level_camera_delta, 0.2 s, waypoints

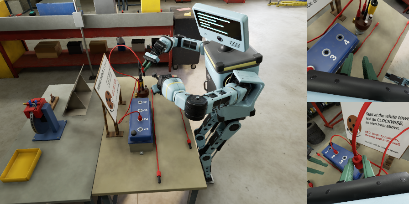R -80 714 1228, -58 55 -60, -72 0 70, 22. L 10 808 1072, -26 82 52, 88 -2 47, 25. Base. Camera 1083, -1 64 77, 100 1 0

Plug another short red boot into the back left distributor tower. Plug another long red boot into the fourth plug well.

R473513458496499505478 L517507450485496493500
